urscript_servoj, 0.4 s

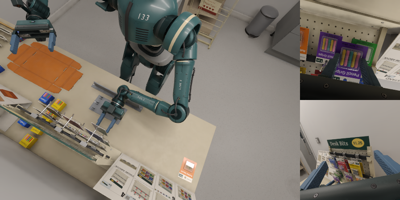R joints 82 76 -82 127 33 -1 -125, 483 -149 411, 65 76 1, 76 -65 1, 110. L joints 48 35 -94 109 -34 -90 103, 510 152 117, 97 21 -15, -21 98 1, 49. Torso joints 436. Base. Camera 542 391 878, -36 -19 -91, -63 77 9
servoj([1.4381, 1.3336, -1.4354, 2.2172, 0.5768, -0.0226, -2.1762]) # right
rq_move(0) # right
servoj([0.8327, 0.6133, -1.6388, 1.8975, -0.5949, -1.5732, 1.8057]) # left
rq_move(143) # left
set_torso([0.436])
set_base([0.000, 0.000, 0.0000])

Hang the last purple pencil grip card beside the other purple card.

servoj([1.4355, 1.3335, -1.4328, 2.2178, 0.5762, -0.0235, -2.1762]) # right
servoj([0.8433, 0.4170, -1.6212, 1.7377, -0.5761, -1.6027, 1.7753]) # left
rq_move(151) # left
set_base([0.000, 0.000, -0.0001])
